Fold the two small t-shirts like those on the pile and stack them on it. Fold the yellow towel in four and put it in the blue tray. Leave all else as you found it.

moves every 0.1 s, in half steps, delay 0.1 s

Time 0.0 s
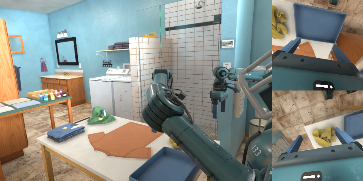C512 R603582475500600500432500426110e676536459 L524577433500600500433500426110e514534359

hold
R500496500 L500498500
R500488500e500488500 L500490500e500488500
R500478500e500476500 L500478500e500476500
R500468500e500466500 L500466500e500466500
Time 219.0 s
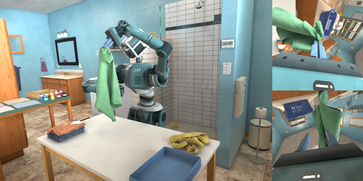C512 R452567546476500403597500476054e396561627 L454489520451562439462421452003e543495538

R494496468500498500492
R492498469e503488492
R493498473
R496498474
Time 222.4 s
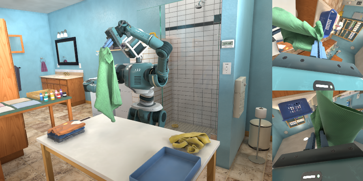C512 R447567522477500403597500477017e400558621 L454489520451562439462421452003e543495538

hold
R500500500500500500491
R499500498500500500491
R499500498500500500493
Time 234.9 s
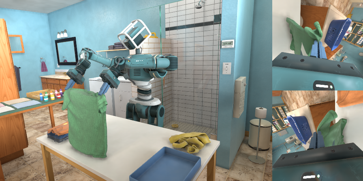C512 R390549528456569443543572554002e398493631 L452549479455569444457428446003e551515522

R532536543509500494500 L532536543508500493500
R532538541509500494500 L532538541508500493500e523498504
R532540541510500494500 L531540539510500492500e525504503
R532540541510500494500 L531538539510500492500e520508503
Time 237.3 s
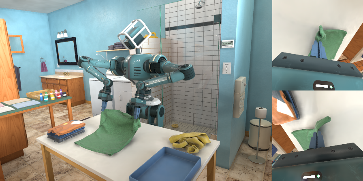C512 R433603582479594473558535574002e392510631 L495603533479594473441465427003e576530528

R528532536507500495500e506520487 L528530536507500495500
R528528536505500496500 L528528536503500497500
R528526536503500497500 L529528536503500497500
R526524533503500497500 L527526535503500497500
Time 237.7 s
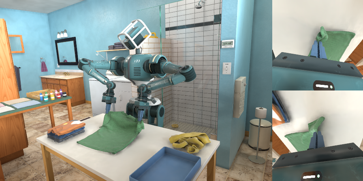C512 R439610590482595477559530575002e393515629 L501610541481595477440470425003e578532529

R526524533 L526524533503500497500
R525524531504500499500 L525522531503500497500
R525524529503500497500 L525522529
R522522528503500497500 L522522528504500499500
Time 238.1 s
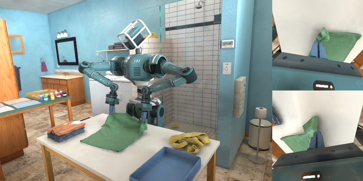C512 R444616597483596478560527576002e393521627 L506615548483596479440473425003e579535530

R518522523504500499500 L518522523505500496500
R514520518504500499500 L516522517
R508514510 L508514510
hold
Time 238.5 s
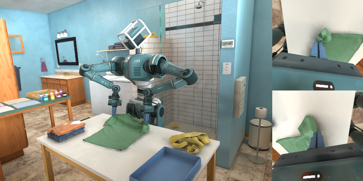C512 R448620602485597481560525576002e394527625 L510620553485597481439476424003e580538531

L501500502
hold
hold
hold
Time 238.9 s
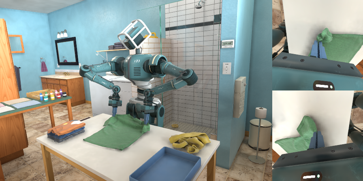C512 R449621603485597481560524576002e395527625 L511621553485597481439476424003e580538531

hold
hold
hold
hold
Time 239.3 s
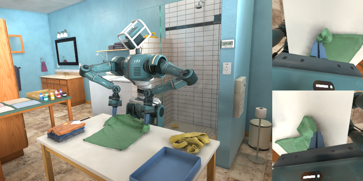C512 R449621602485597481560524576002e395527625 L511621553485597481439476424003e580538531

hold
hold
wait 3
R503510503 L503508503
R507520506e501528502 L509518507
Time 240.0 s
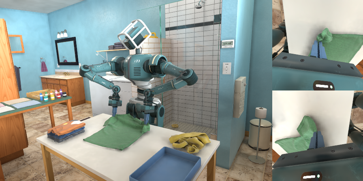C512 R449621602485597481560524576002e395527625 L511621553485597481439476424003e580538531

R507526508e497544510 L513526510e498508501
R507528508e499542509 L513526512e497506499
R507528508e501540508 L513524510
R507522506500500500510e501534508 L510520509500500500510
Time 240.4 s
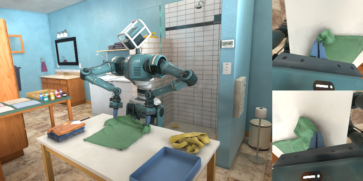C512 R450626604485597481560524576002e395535626 L513626555485597481439476424003e580540531

R507512506500500500507e498518505 L509512507500500500506
R507504508500500500509 L507504506500500500508
R508500510 L504500505
R507498508500500500514 L504500505500500500514
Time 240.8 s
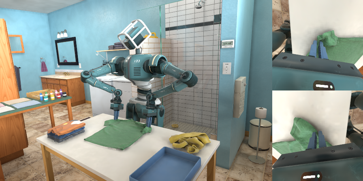C512 R452629606485597481560524576012e395540627 L515628557485597481440476424012e580541531

R505498507 L504500505
R504500505 L502500506
hold
R501498502 L500498500502500499500
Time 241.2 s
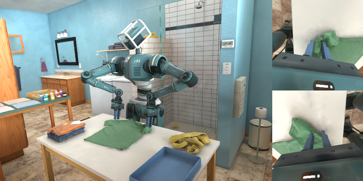C512 R453629607485597481560524576026e395541627 L516628558485597481440475424026e581541532

R501490502505500496500 L501490497507500495500
R501478504508500493503 L501478497510500492503
R502462506510500492500 L501464497512500491500
R504452509510500492500 L503454497512500491500
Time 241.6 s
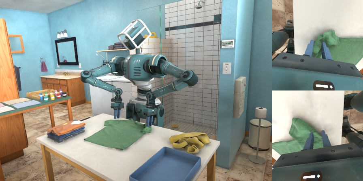C512 R453627608487598484561521577029e394538627 L516626558488598485439481423029e581539531

R503448507510500492500 L504450494512500491500
R501446504510502492500 L505448491512498491500
R497448497508512493500e492458512 L504452488510486494500
R494450490505522496500e491462510 L504456483507474495500
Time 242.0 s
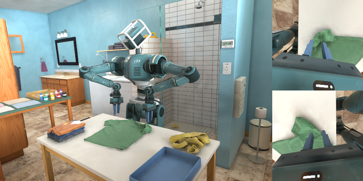C512 R454616609493599491562511578029e391530630 L517616556494600493438491422029e584533532

R487452479503526497500 L505456474504468499500
R479452470503528497500 L504456466504466499500
R475450465504528494500 L504456462504466499500
R473450459504528494500 L503456458504468499500
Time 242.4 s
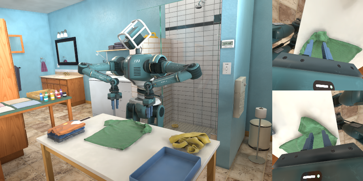C512 R451605605495600495575507565029e389522633 L518606551498600497456496410029e589529535

R475454458503528497500 L503458458504468499500
R475458460503528497500 L504464462504468499500
R478464466503528497500 L504470466504468499500
R483470474502526495500e497482510 L502474473502470499500
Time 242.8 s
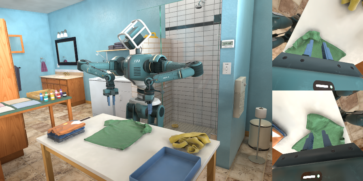C512 R446595596498600498588503548029e388516637 L518597543499600499479499402029e593526537

R490482485503516497500 L500484485502480499500
hold
hold
hold
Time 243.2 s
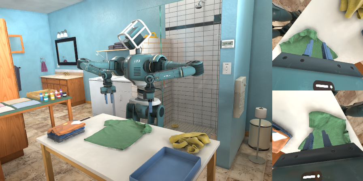C512 R443591592500600500593500537029e387514638 L519593539500600501494501400029e593526538

hold
hold
R501502502
hold
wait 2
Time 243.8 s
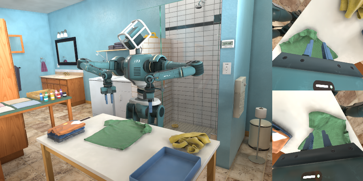C512 R443591593500600500593500537029e387514638 L519593539500600501494501400029e593526538

R519506488500514500503 L483506479498486501500
R538514476500530500506 L464512458497474503500
R549518467500536500500 L451516442495468504500e455498468
R554520463500534500500 L446516435496466506500e451494468
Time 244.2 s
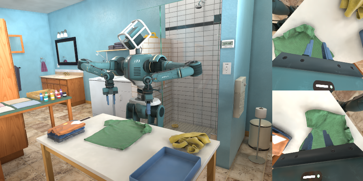C512 R449593590500600500597500524035e390515633 L514595533498600499506499400029e590526535

R560520461500534500500 L442516431496466506500
R565522459499536498504 L439518430498468505500
R565524459499536498500 L440518431498468505500
R565526459500536500503 L443520434495468504500
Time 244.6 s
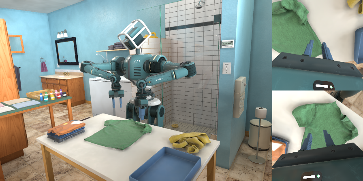C512 R462598581500600500600500498039e399519620 L501599519496600496530498405029e578526529

R564526461500534500500e558520446 L448522441495468504500
R560526463497534499500e553516455 L456522451496468506500
R554528468497536499500 L461524457496472506500
R550528474500534500503 L469528465499478503500
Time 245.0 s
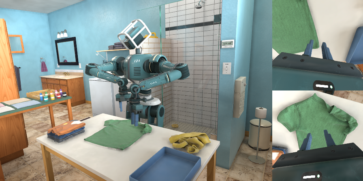C512 R475603573500600500596500472042e411524609 L491604507494600492552497415029e567528524

R545528478500530500500 L470528469499480503500
R540530482500526500500 L471532471500482504500
R537534485499526498500 L474536472500482504500
R535536486499524498500 L476536473499482503500
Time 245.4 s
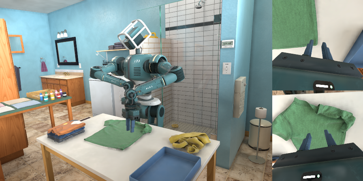C512 R484610568499600500587501451045e421530603 L484610500493599492564498423029e559532523

R536540488500524500500 L475534476499480503500
R534538488500526500504 L477534479499480503500
R531536492500526500500 L478532478500480504500e470510499
R527534493500524500504 L482530481500482504500e472512500
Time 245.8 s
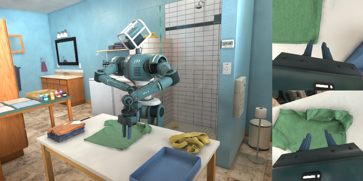C512 R492618566500600500576500436049e429537600 L479618495492599490575499434029e551536522

R525530492500524500500e525530498 L484524483499482503500
R521524494497524499500e519540503 L487522488501482502500
R512514497499516498500 L492514490501488502500
R504504499500506500500 L497504497
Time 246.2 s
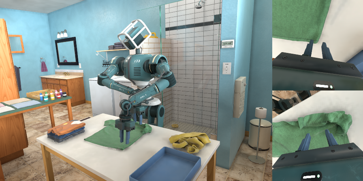C512 R497624564500600500564500423050e435544599 L476623492492599490583501444029e546539523

hold
hold
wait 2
R500498500
hold
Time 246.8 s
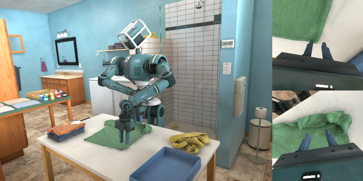C512 R497624564500600500564500423050e435545600 L476623492491599489583501445029e545539523

hold
hold
R500506500 L500508500
R500510500 L498514501
R500516500 L497520503
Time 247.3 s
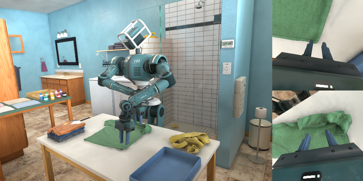C512 R497625564500600500564500423050e435545600 L476624492491599489583501445029e545540523

R500518500 L497522503500500500497
R501518502 L499524503
R501516502 L498522501
R501514502 L499518503
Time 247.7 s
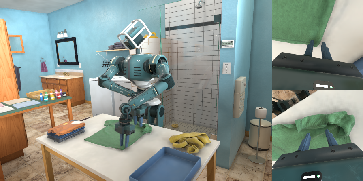C512 R497628564500600500564500423050e436547600 L475629492491599489583501445026e544542523

R500512500e502518506 L499514503
R500508500 L498508501
hold
R500500500
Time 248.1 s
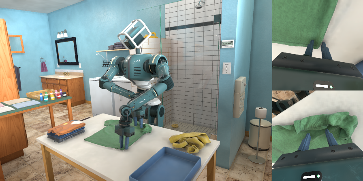C512 R497630565500600500564500423050e436550601 L475631493491599489583501445026e542544524

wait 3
L498500501500500500497
L496500501
L496500501500500500494
L496500501
L497502503500500500497
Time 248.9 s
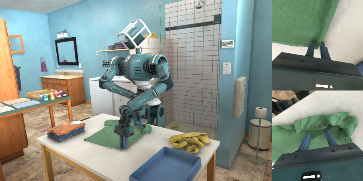C512 R497630565500600500564500423050e436550601 L474631493491599489583501445020e542544524

hold
L497500503500500500497
L495500504
L493500503
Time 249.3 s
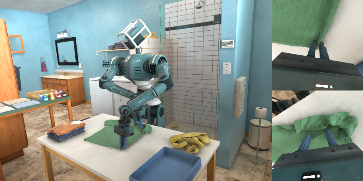C512 R497630565500600500564500423050e436550601 L474631493491599489583501445014e542544524

hold
hold
L500502500500500500493
L500502500500500500493
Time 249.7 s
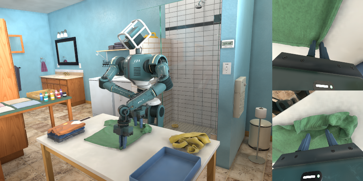C512 R497630565500600500564500423050e436550601 L473631494491599489583501445014e541544524

hold
L501500502500500500495
hold
L500500500
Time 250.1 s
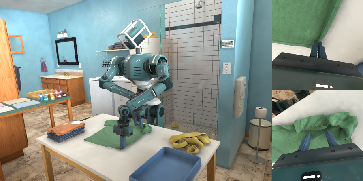C512 R497630565500600500564500423050e436550601 L473631494491599489583501445003e541544524

hold
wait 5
R506500504
R510500509
R513500512
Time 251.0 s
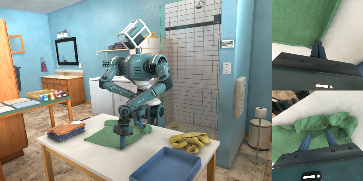C512 R497630565500600500564500423050e437550601 L473631494491599489584501445002e541544524

R515500511e504516505
R516500513e503522507
R516500513e506516504
R516500513e507508501
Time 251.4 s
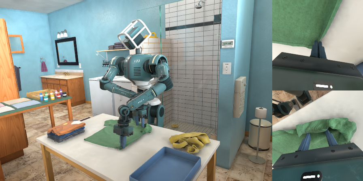C512 R501630567500600500564500423050e438553602 L473631494491599489583501445002e541544524

R516500513
R517500515
R517500515e505516507
R516500513e506520509
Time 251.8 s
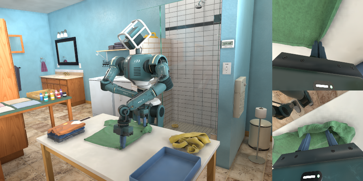C512 R504630570500600500564500423050e439554602 L473631494491599489583501445002e541544524

R513500510e505518507
Re503510503
hold
hold
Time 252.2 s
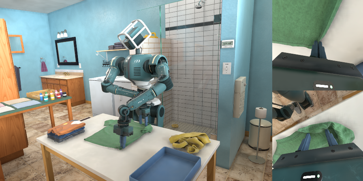C512 R507630573500600500564500423050e440558603 L473631494491599489583501445002e541544524

hold
R505500507
R511500511
R517502515
R519502514e511516506
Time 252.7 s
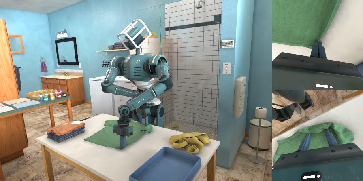C512 R508630574500600500564500423050e441558603 L473631494491599489584501445002e541544524

R517500515e510522509
R517500515e508518510
R517500515e510512504
R516500513e510508503
